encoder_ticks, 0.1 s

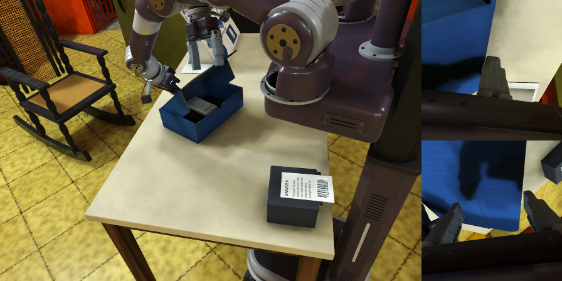R joints -18 26 35 84 35 52 -86, 384 25 214, -31 38 -87, -92 13 38, 94. L joints -6 61 30 52 45 49 -126, 523 22 71, -10 -53 -84, 99 -14 -3, 0. Torso joints 776. Base. Camera -104 690 634, 46 -60 -66, -84 -53 -11
1839,2340,2446,2999,2447,2645,1073,94,1982,2741,2394,2642,2561,2609,619,0,776,0,0,2048

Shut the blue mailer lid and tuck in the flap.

1842,2360,2448,2984,2451,2638,1066,94,1982,2744,2393,2640,2562,2611,619,0,776,0,0,2048
